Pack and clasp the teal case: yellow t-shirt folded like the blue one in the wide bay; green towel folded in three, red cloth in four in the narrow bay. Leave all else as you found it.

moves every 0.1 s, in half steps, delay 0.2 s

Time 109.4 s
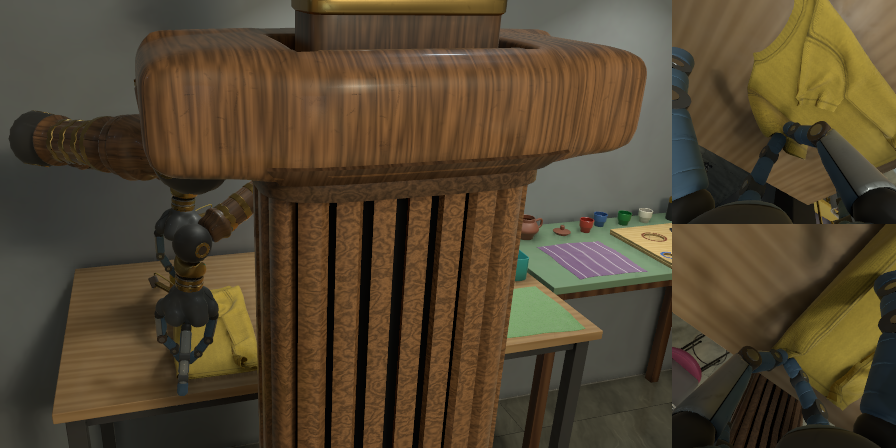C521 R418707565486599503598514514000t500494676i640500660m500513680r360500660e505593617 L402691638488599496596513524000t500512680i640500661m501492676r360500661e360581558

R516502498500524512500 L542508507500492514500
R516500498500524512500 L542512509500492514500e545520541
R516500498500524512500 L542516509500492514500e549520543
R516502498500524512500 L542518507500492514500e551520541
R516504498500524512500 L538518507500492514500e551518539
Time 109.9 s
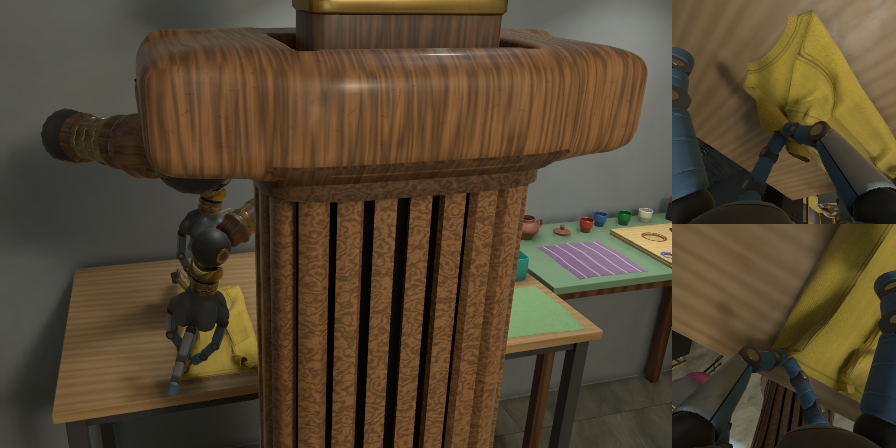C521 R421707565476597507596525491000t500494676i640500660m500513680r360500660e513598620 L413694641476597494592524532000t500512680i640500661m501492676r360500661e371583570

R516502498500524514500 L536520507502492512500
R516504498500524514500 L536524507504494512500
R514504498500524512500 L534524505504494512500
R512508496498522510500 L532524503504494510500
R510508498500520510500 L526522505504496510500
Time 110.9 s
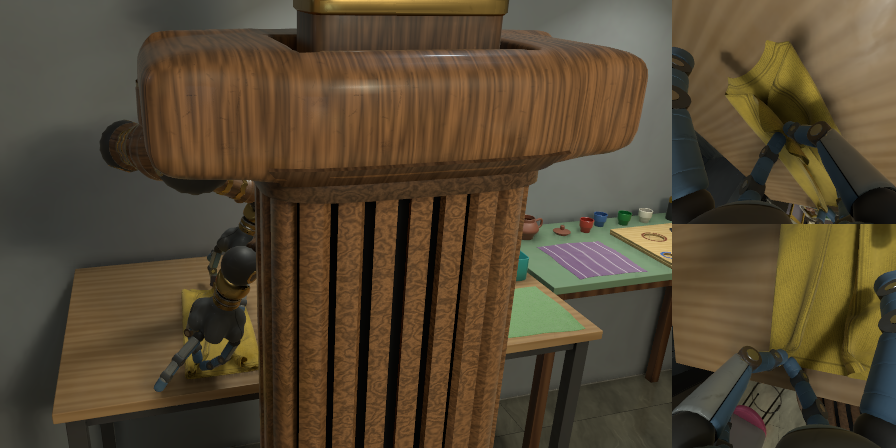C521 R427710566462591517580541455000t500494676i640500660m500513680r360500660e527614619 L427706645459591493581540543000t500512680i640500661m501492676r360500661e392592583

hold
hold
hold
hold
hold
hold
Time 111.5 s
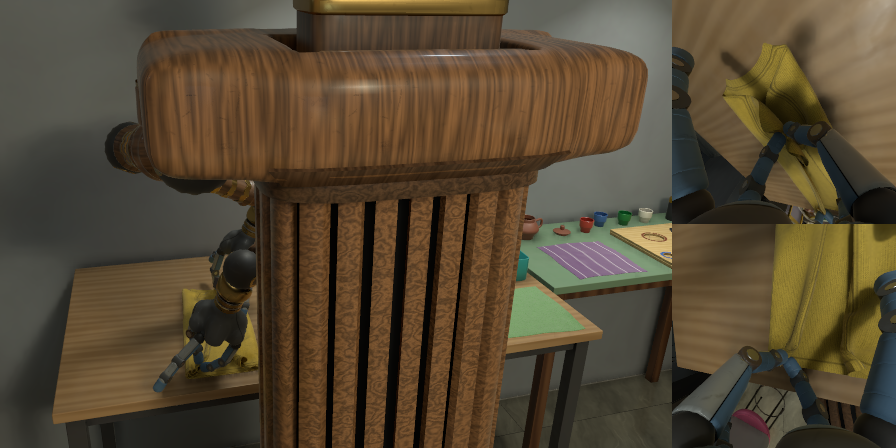C521 R427711566462591518578542454000t500494676i640500660m500513680r360500660e527615619 L427707645459591494581540544000t500512680i640500661m501492676r360500661e393592584

hold
hold
hold
hold
hold
hold
hold
hold
hold
hold
hold
hold
hold
hold
hold
hold
hold
hold
hold
R502498498500502500500
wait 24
L502500498
R504500498 L502502498
R504502498 L502504500
R504502496 L502504500
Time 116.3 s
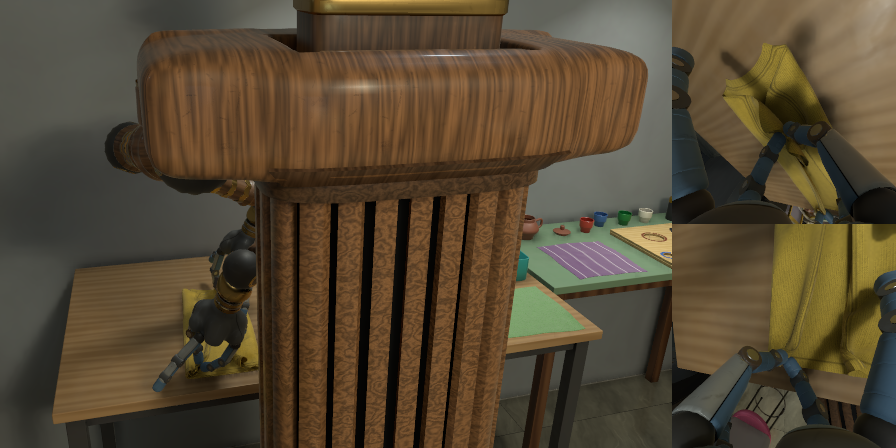C521 R427711566462591519578542454000t500494676i640500660m500513680r360500660e527615619 L427707645459591494581540544000t500512680i640500661m501492676r360500661e393593584

R504500496 L502502498
R504500496 L502502498
R504500498
hold
hold
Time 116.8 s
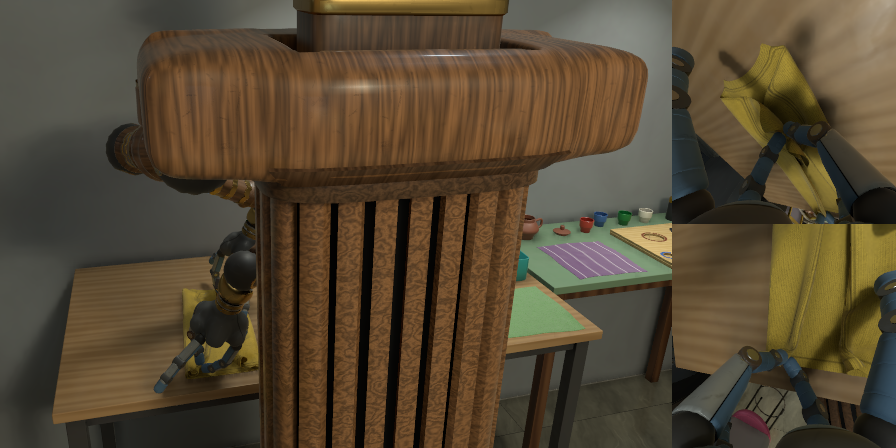C521 R428712565462591519578542454000t500494676i640500660m500513680r360500660e527616619 L427708645458591494581540544000t500512680i640500661m501492676r360500661e394593584

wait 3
Lt500510500m499493503
hold
Lt500510500
Lt500509499m500497501
Lt500506499
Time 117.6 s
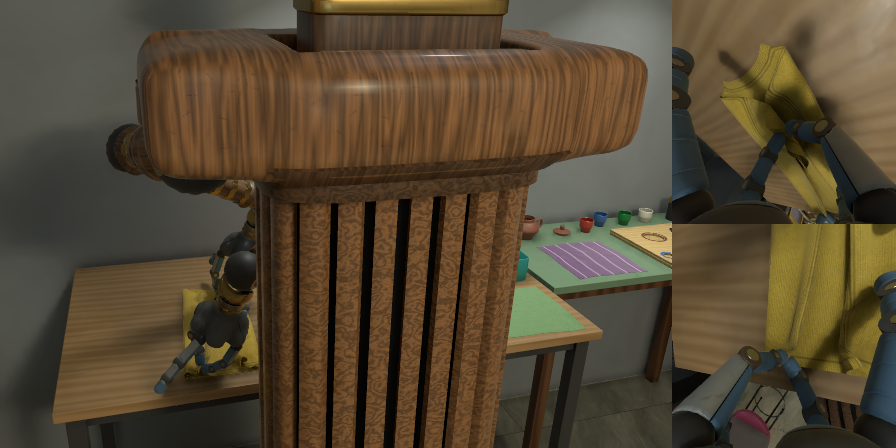C521 R428712565462591519578542454000t500494676i640500660m500513680r360500660e527616619 L428708645458591494581540544014t500520680i640500661m500487679r360500661e394593584

hold
hold
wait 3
Rt500496503m500507501
hold
Rm500507501
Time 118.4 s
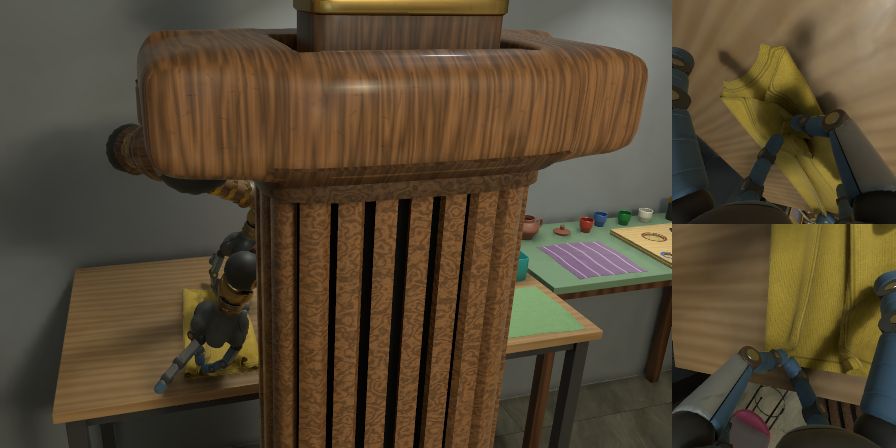C521 R428712565462591519578542454000t500494677i640500660m500514680r360500660e527616619 L428708645458591494581540544022t500527679i640500661m500485679r360500661e394593584

Rt500499500m500507500
Rm500507500
Rm500507500
Rm500507500
Rm500507500
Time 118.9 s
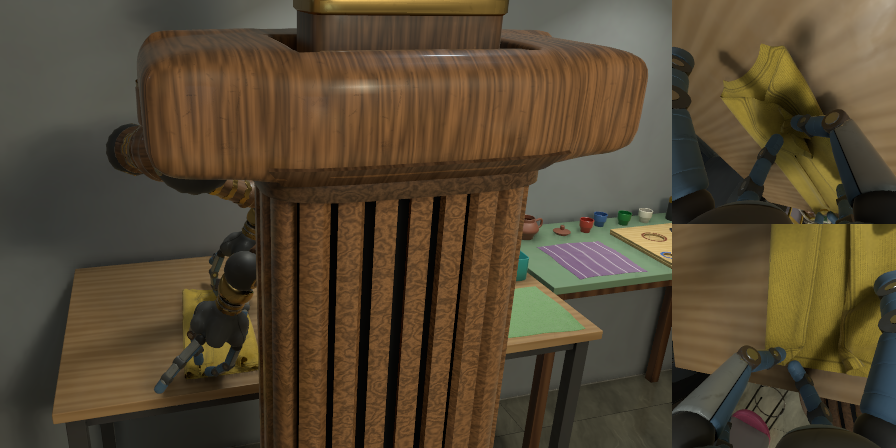C521 R428712565462591519578542454015t500491678i640500660m500525681r360500660e527616619 L428708645458591494581540544022t500527679i640500661m500485679r360500661e394593584

Rm500504499
Rm500502498
hold
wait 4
R510498496498500498500 L502492498500500498500
R522498495496500496500 L504486498500500494500
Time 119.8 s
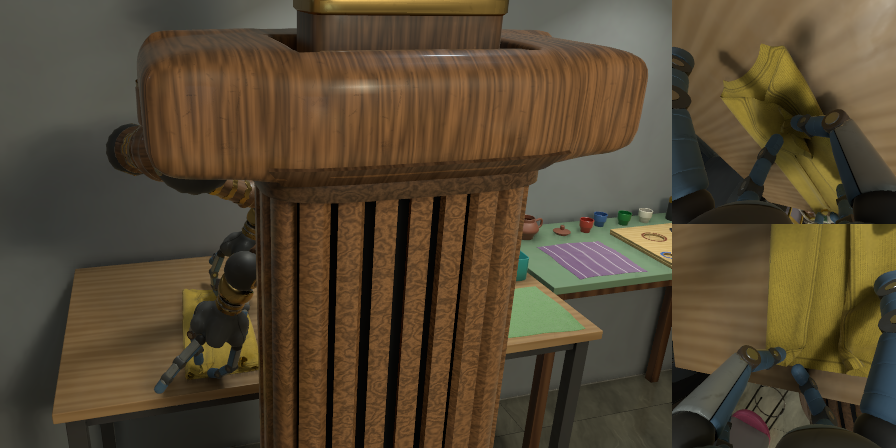C521 R428712565462591519578542454020t500491678i640500660m500530679r360500660e527616619 L428708645458591494581540544022t500527679i640500661m500485679r360500661e394593584

R530498495496500492500 L506480500500500490500
R536496495494500490500 L506476500502500488500
R534494497494500488500 L502470500502500484500
R532492499492498484500 L500468498502500482500
R526486499492498482500 L498468498502500484500
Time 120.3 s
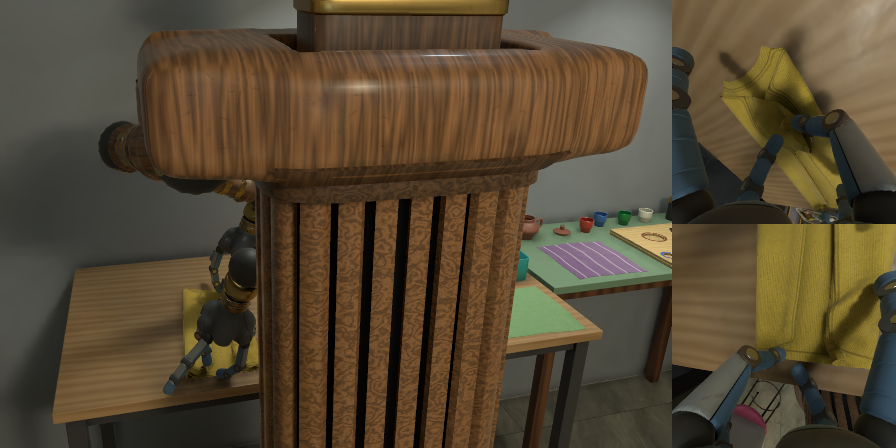C521 R435711564468594515580535452020t500491678i640500660m500530679r360500660e530614621 L429704645466594495584533544022t500527679i640500661m500485679r360500661e387591580

R522480501492498484500 L496468496502500486500
R522476501492498484500e494466512 L492468494502498488500
R524476503492498484500 L488468492500500488500
R524474505494500486500 L482468488500500488500
R528474507494500488500 L474468485502500488500
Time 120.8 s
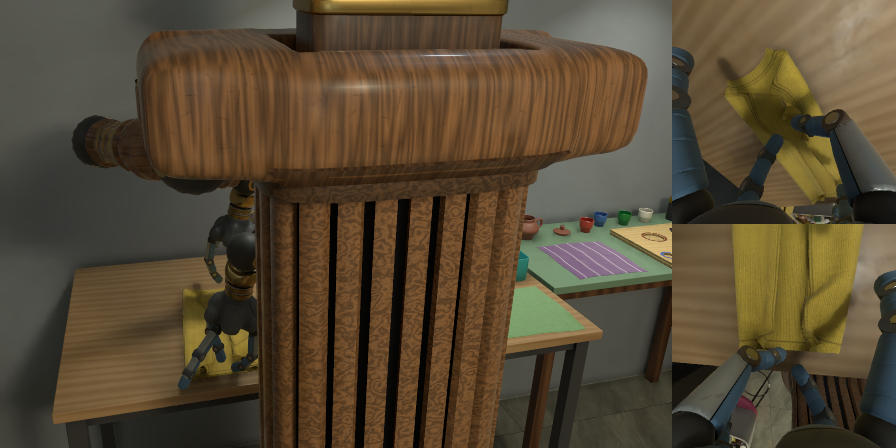C521 R442707565483598508586519452020t500491678i640500660m500530679r360500660e529606624 L427696645479598497587520545022t500527679i640500661m500485679r360500661e377586574

R530472509494498488500 L470466481502500488500
R532468509496498490500 L465468479500500488500
R532466511496500492500 L459468477500500488500
R534464511496500492500 L457468475500498490500
R532466511496498492500 L457470475500498490500e457498449
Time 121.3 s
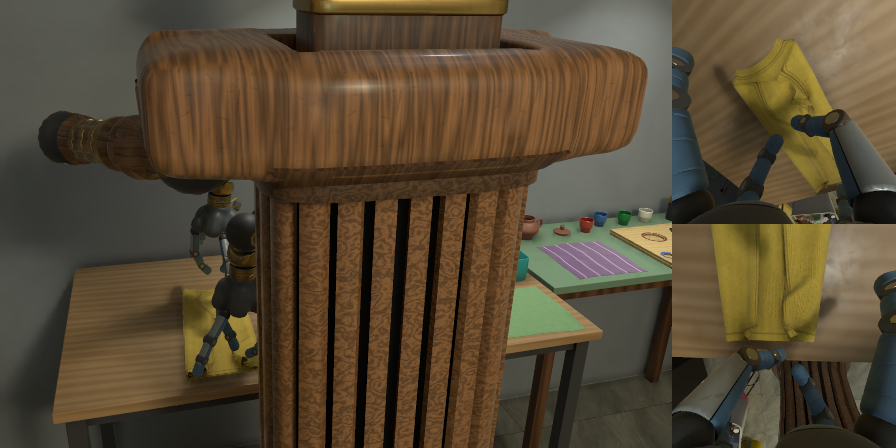C521 R450699567493600503588508452020t500491678i640500660m500530679r360500660e534600627 L419687640491600499589509545022t500527679i640500661m500485679r360500661e363582562

R530468511496498492500 L461474477500500490500
R524474509498500494500 L468480481500500492500
R518480506498500496500 L476484485500500496500
R510490504 L488490492
R504496502500500498500
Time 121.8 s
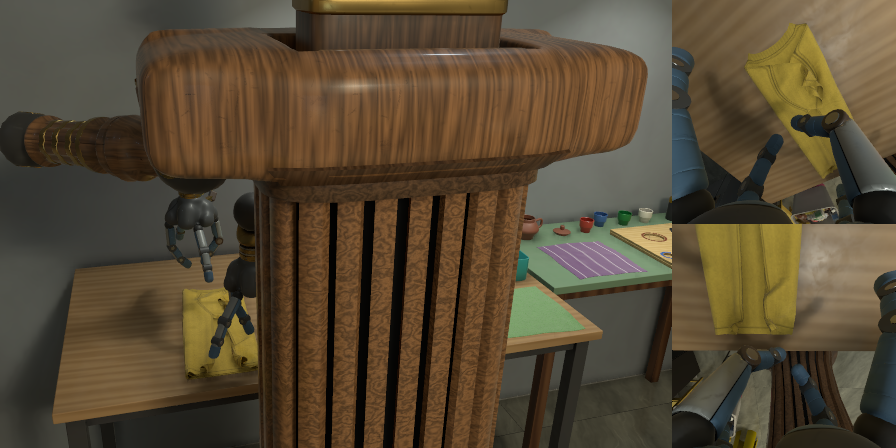C521 R457691570499600501588501453020t500491678i640500660m500530679r360500660e539594630 L408680634500600500589500545022t500527679i640500661m500485679r360500661e354581549

hold
hold
R502500496m500508500
hold
Rm500509500
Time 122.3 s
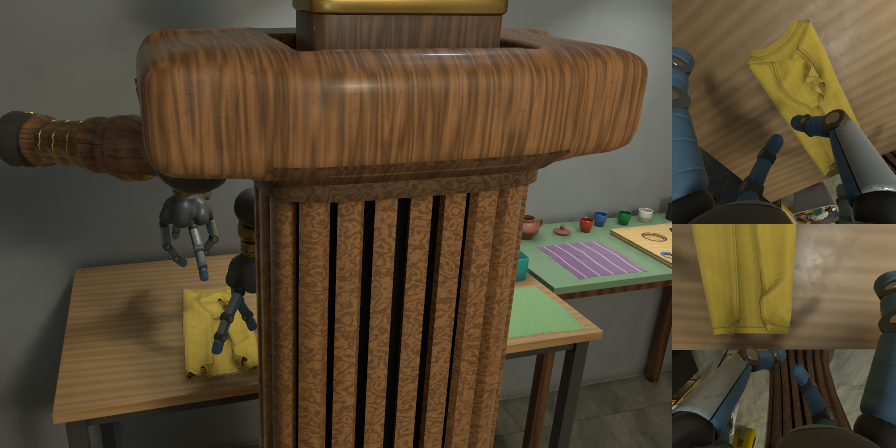C521 R458690571500600500588500453020t500491678i640500660m500530679r360500660e538593630 L407680634500600500589500545022t500527679i640500661m500485679r360500661e353580549

Rm500507500
hold
hold
hold
hold
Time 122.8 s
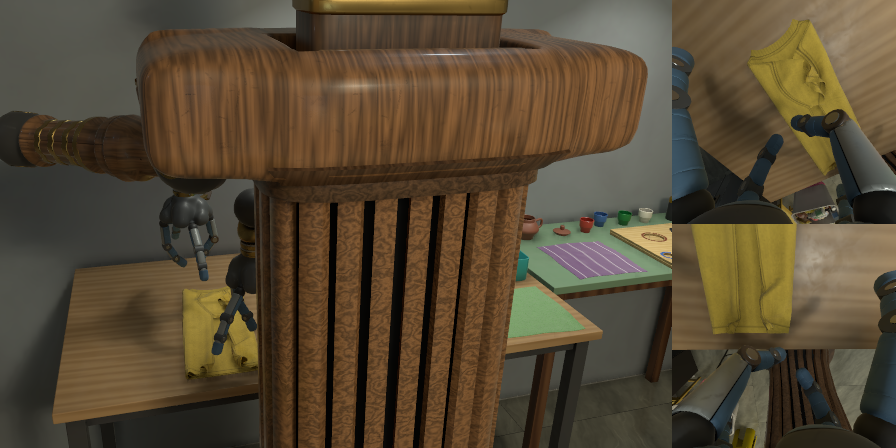C521 R458690570500600500588500453032t500491678i640500660m500542678r360500660e538593630 L407680634500600500589500545022t500527679i640500661m500485679r360500661e353580549

hold
Lt500491501i498500501m500493500r505500504
Li485500510r513500509
Lt500490501i485500510m500493501r515500510
Lt500489499i484500509m500493500r516500509
Li484500508m500493500r516500508
Li483500508m500493500r517500507
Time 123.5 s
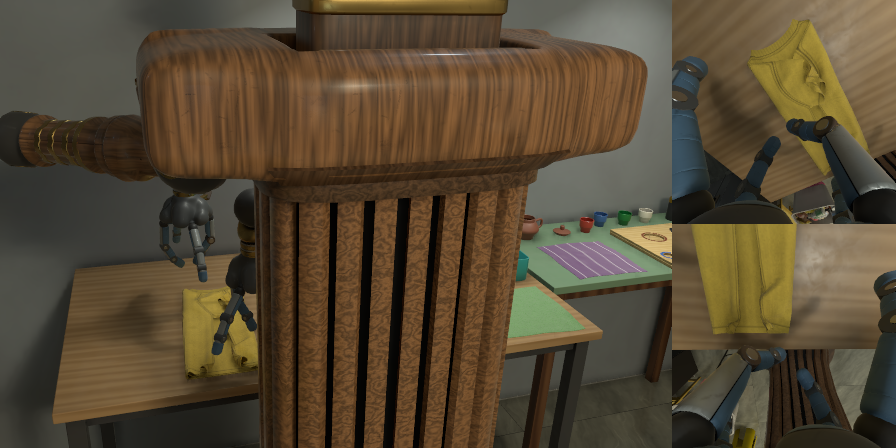C521 R458690570500600500588500453032t500491678i640500660m500542678r360500660e538593630 L407680634500600500589500545018t500515680i626500670m500478679r375500670e353580549

Li483500507m500493499r517500507
Li483500506m500493500r517500506
Li483500505m500493499r517500505
Li483500504m500491500r517500504
Li482500503m500490501r518500503
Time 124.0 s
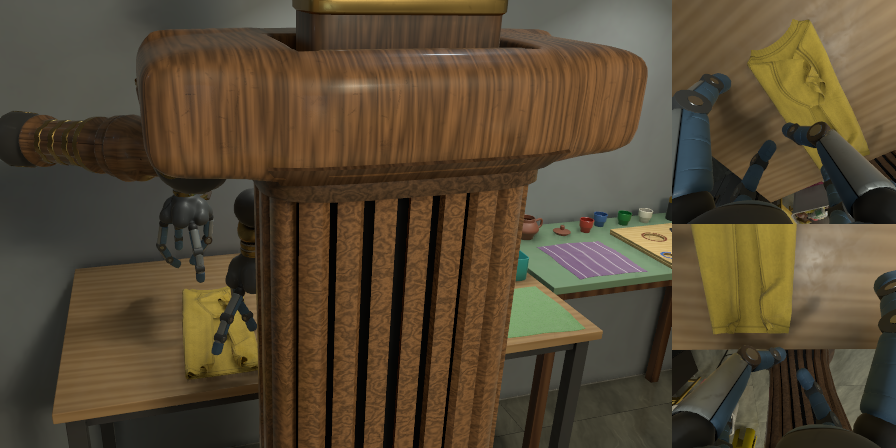C521 R458690570500600500588500453032t500491678i640500660m500542678r360500660e538593630 L407680634500600500589500545023t500510679i600500681m500467678r400500680e353580549

Li482500502r518500502
L502498496i482500502r518500501
R500504502 L492500492500496500500i483500501r517500501
R496512504 L478500483500494500500i487500500r514500500
R492518506 L467502473500492500500i491500499r510500499
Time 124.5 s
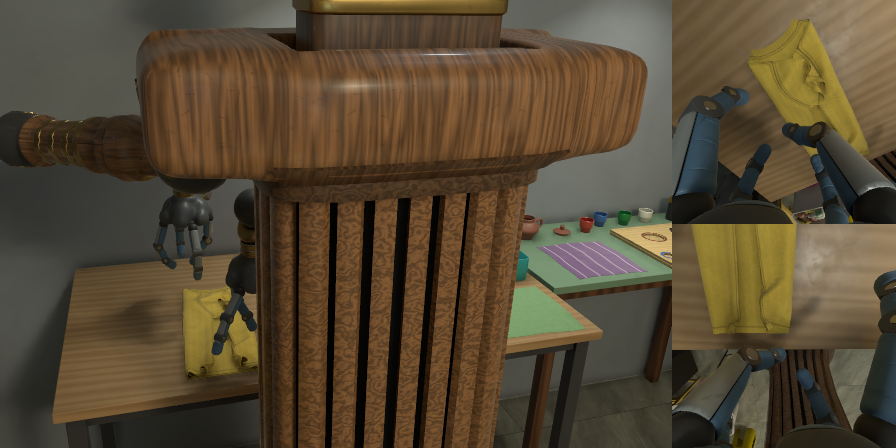C521 R457691571500600500588500453032t500491678i640500660m500542678r360500660e538593630 L406680633500600500588500547032t500510679i571500684m500458679r430500684e353580548

R490522508 L457502467500488500500i494500498r507500498
R490526508 L449504459500484500500i495500498r505500498
R490528508 L447506451500482500500i495500498r505500498
R490526510 L449506445500482500500i495500498r505500498
R490526510 L454506443500482500500t500497498i495500498r505500498
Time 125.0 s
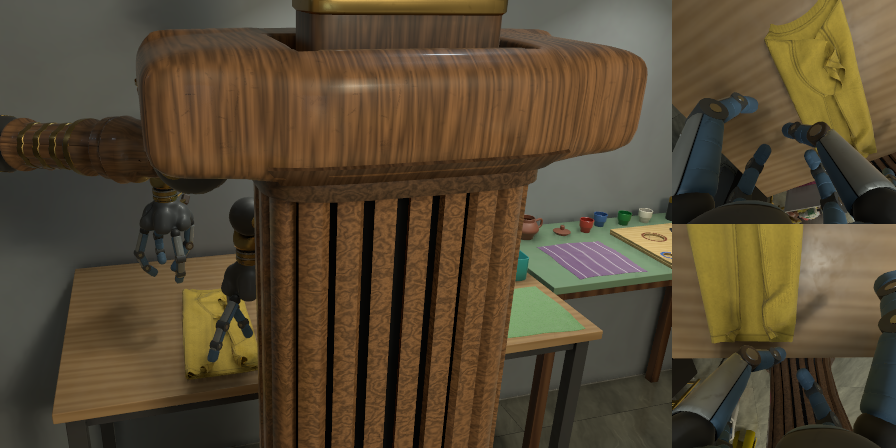C521 R454697573500600500588500453032t500491678i640500660m500542678r360500660e536597629 L394682623500600500582500557033t500510679i561500682m500458679r440500682e346580536

R490526510 L457508445500480500500t500496497i495500498r504500498e478510441
R488526510 L465510445500480500500t500496497e481512445
R488526508 L476510443500482500500i498500499e485508452
R490524508 L484510444498484502500e487510454
R494520506 L490510442498486500500e489508456
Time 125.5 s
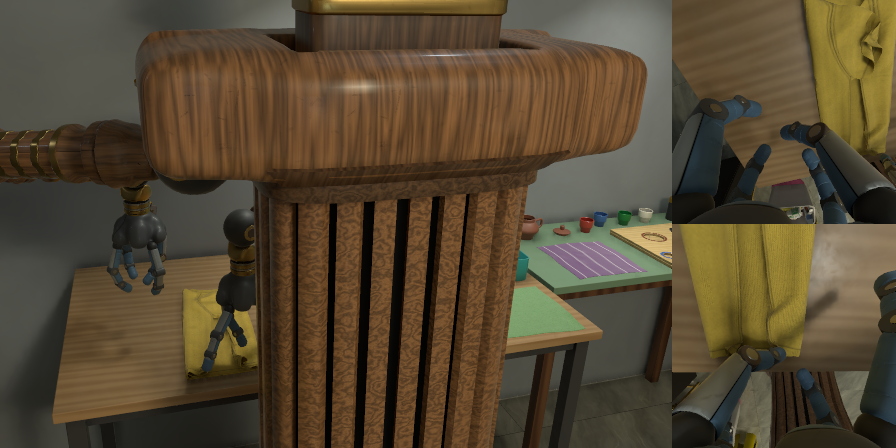C521 R450705576500600500588500453032t500491678i640500660m500542678r360500660e534601627 L383684608500600501570499571028t500506676i555500679m500458679r445500679e339581518

R496514504 L494512440500486500500e489506452
R498506502 L494512438500486500500e491506452
L498514434498488500500e491508448
L500514430500488500500e494510444
L504514428500488500500e496510444
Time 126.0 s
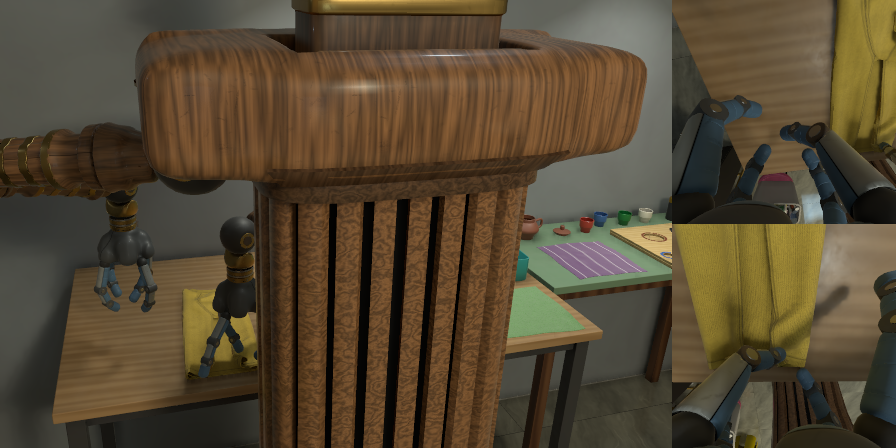C521 R449709577500600500588500453032t500491678i640500660m500542678r360500660e533603626 L381688591500600500560500580028t500505676i555500679m500458679r445500679e337582503

L508516426498488500500e497512446
L510516426498488500500
L512516432500488500500
L514512442500490500500
L513508454500494500500
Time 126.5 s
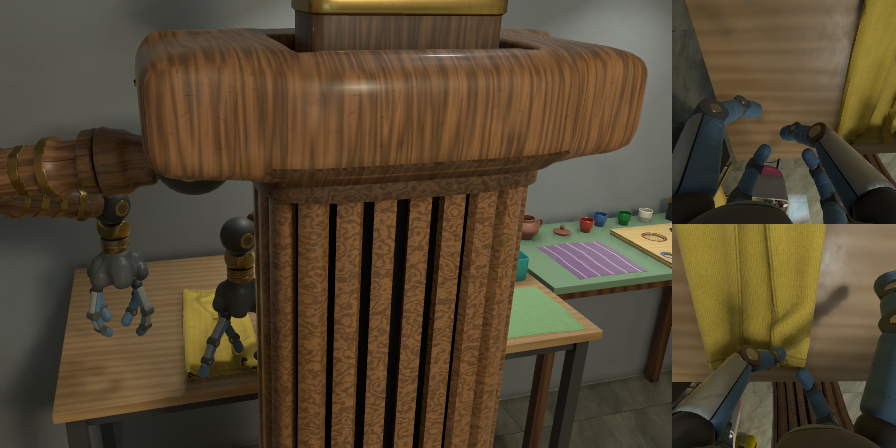C521 R449709577500600500588500453032t500491678i640500660m500542678r360500660e533603626 L383693570500600501550499587028t500505676i555500679m500458679r445500679e336585485

L511506466498496500500
L506504482
hold
hold
hold
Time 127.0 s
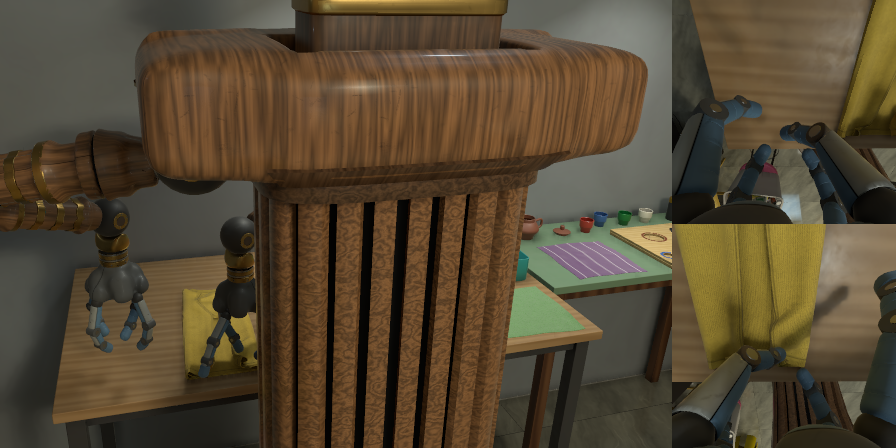C521 R449709577500600500588500453032t500491678i640500660m500542678r360500660e533603626 L384695564500600500547500588028t500505676i555500679m500458679r445500679e336586480

R502504498
R504508498
R504512498
R504516498
R502516498
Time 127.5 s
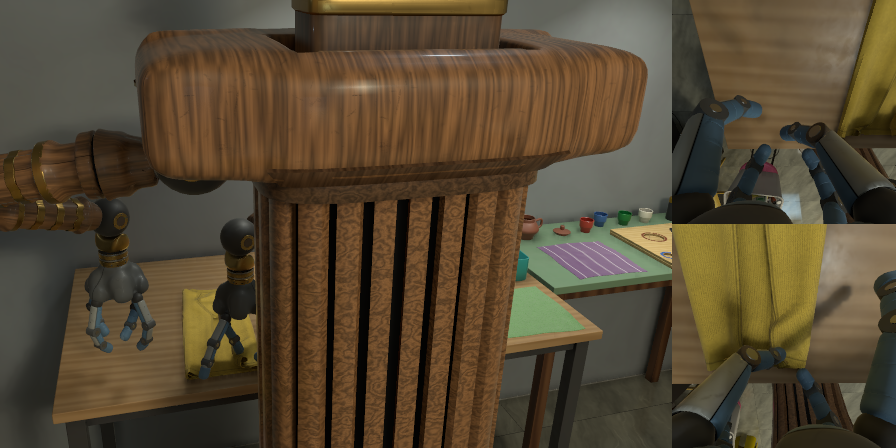C521 R449710577500600500588500453032t500491678i640500660m500542678r360500660e533604626 L384695564500600500547500588028t500505676i555500679m500458679r445500679e336586480

R502516498
R504514498
R504510498
R502504498
hold
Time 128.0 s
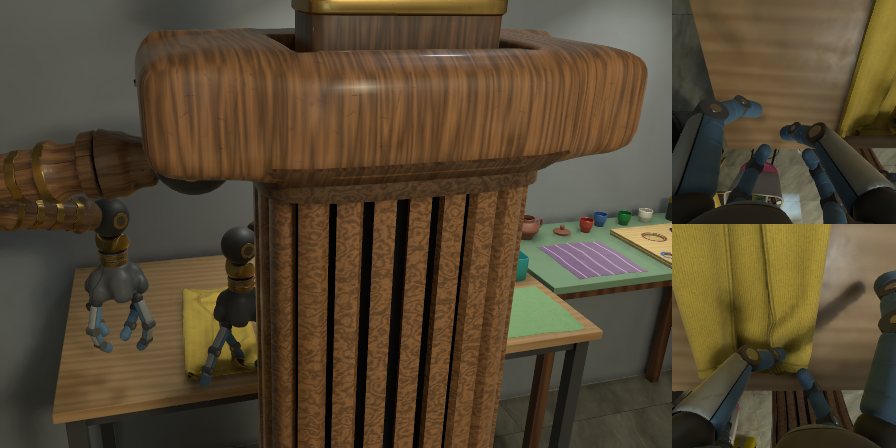C521 R449715577500600500588500453032t500491678i640500660m500542678r360500660e533606625 L384695564500600500547500588028t500505676i555500679m500458679r445500679e336586480

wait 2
Rm500493501
hold
Rm500493501
Rm500493501
Rm500493501
Rm500493501
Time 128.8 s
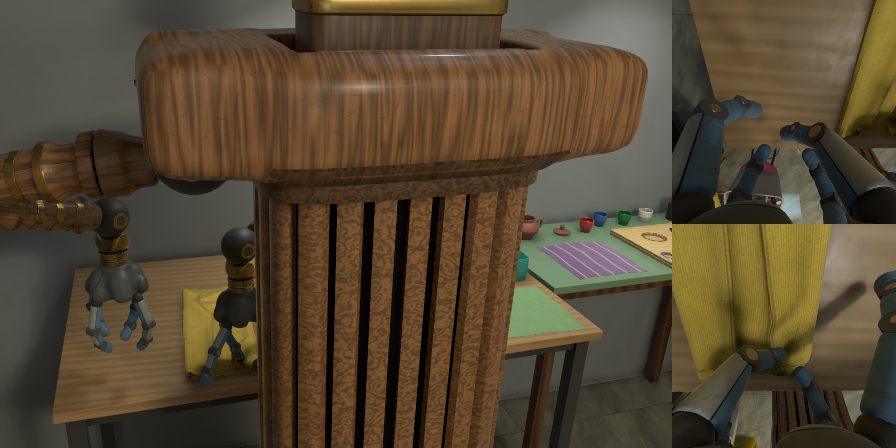C521 R449715577500600500588500453025t500491678i640500660m500535679r360500660e533606625 L384695564500600500547500588028t500505676i555500679m500458679r445500679e336586480

Rm500492500
Rm500493499
hold
hold
hold
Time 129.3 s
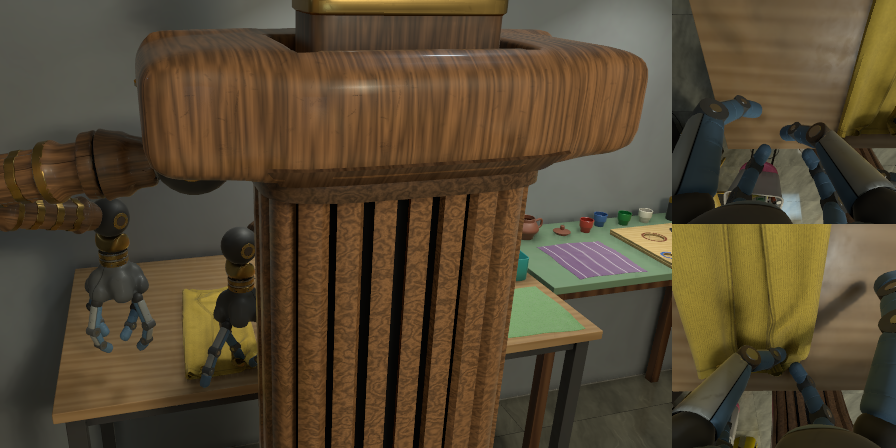C521 R449715577500600500588500453013t500491678i640500660m499524679r360500660e533606625 L384695564500600500547500588028t500505676i555500679m500458679r445500679e336586480

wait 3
Rm501493500
hold
Rm500493500
Rm500492499
Rm500491497
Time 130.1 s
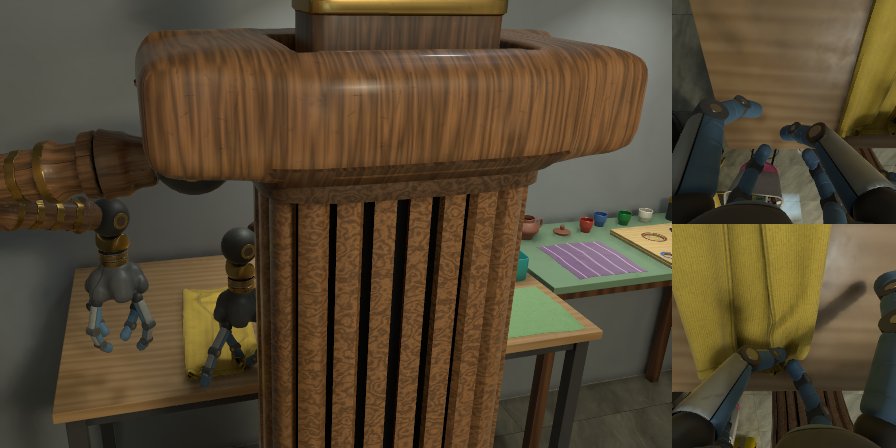C521 R449715577500600500588500453005t500491678i640500660m500516679r360500660e533606625 L384695564500600500547500588028t500505676i555500679m500458679r445500679e336586480

Rm500490496
Rm500490496
hold
Rm500492496
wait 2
R502498500
R502492500
R504488500
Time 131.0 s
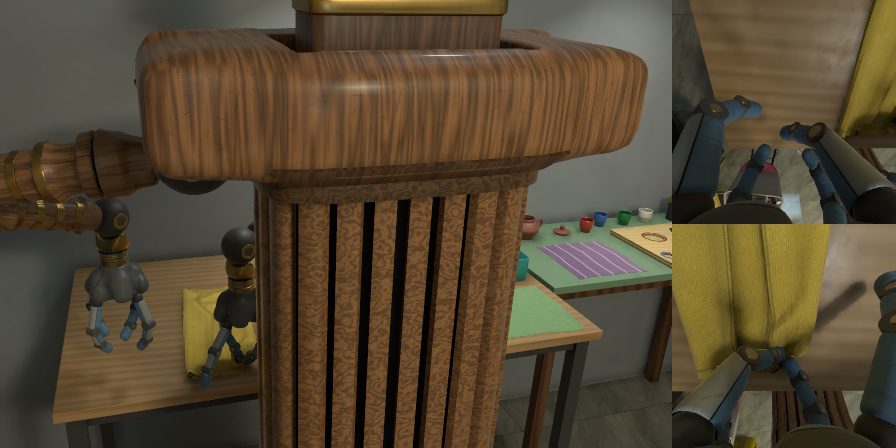C521 R449714577500600500588500453002t500489679i640500660m500510678r360500660e533606625 L384695564500600500547500588028t500505676i555500679m500458679r445500679e336586480

R504484498
R504482498
R504484498
R504486498
R504488500
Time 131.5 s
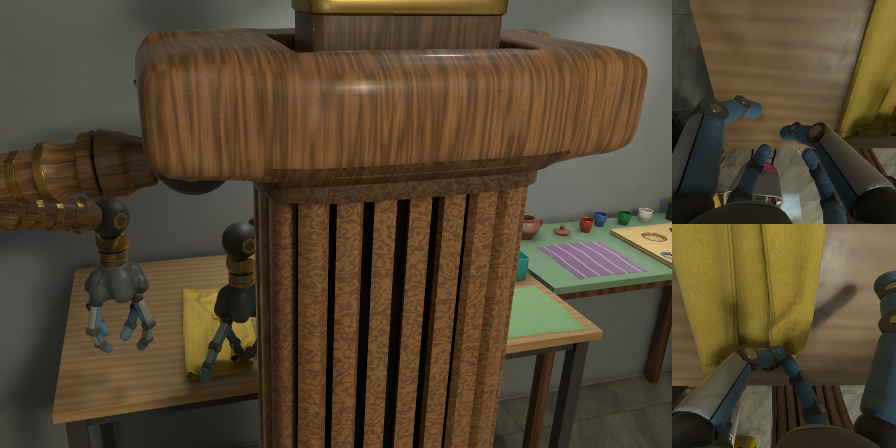C521 R450711577500600500588500453002t500488680i640500660m500509678r360500660e534604626 L384695564500600500547500588028t500505676i555500679m500458679r445500679e336586480

hold
hold
hold
R502498498
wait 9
Ri499500500r501500501
Ri487500509r513500509
Ri485500510r515500510
